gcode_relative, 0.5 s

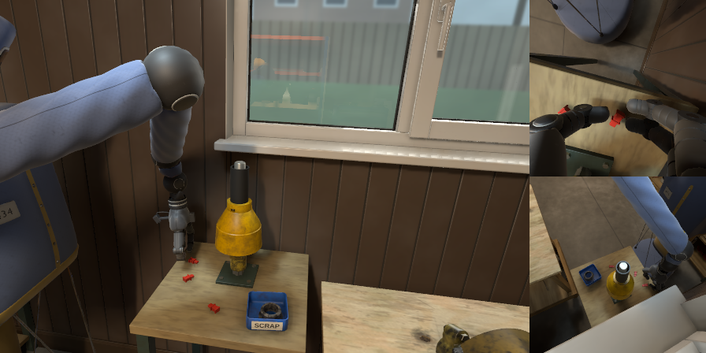R 449 290 731, 9 -5 -99, -11 99 -6, 23, tips 0 -24 158, 15 22 160, -15 22 160. Base. Camera 768 -661 1340, -5 95 -31, 100 7 4

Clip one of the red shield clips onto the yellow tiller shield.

G91 G1 X18.8 Y2.3 Z-24.9 A0.1 B-0.2 C-0.2 S16.7
M100 (thumb) 0.0 4.5 -1.2
M100 (index) 0.0 -3.9 -1.1
M100 (middle) 0.0 -4.4 -1.4
